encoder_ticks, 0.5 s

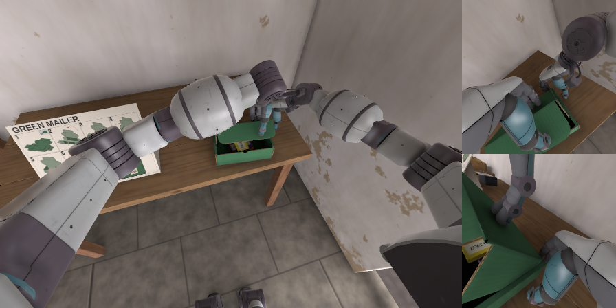R joints 53 47 -54 80 81 -49 -15, 734 -264 60, -12 17 -98, 82 57 0, 70, tips 21 13 153, 30 103 155, 6 103 154. L joints 69 9 -73 96 33 -96 73, 622 -192 197, -16 -1 -99, -99 3 16, 70, tips 21 -13 153, 30 -103 154, 5 -103 154. Torso joints 554. Base. Camera 119 -10 743, 57 -8 -82, -14 -99 0
2648,2578,1439,2958,2966,1487,1881,70,21,13,153,30,103,155,6,103,154,2835,2152,1221,3146,2423,960,2879,70,21,-13,153,30,-103,154,5,-103,154,554,0,0,2048

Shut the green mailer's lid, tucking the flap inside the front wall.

2647,2580,1439,2962,2965,1487,1884,71,22,12,153,30,104,155,6,103,154,2834,2153,1218,3150,2417,959,2882,69,21,-15,153,29,-103,155,5,-103,155,554,0,0,2048
